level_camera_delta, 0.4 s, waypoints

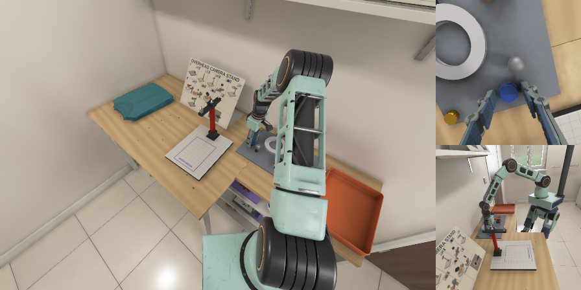R 190 718 617, 0 100 0, -67 0 -74, 51. Base. Camera 753, 0 78 63, 100 0 0

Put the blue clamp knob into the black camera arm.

R500500500500500500452 B500500500
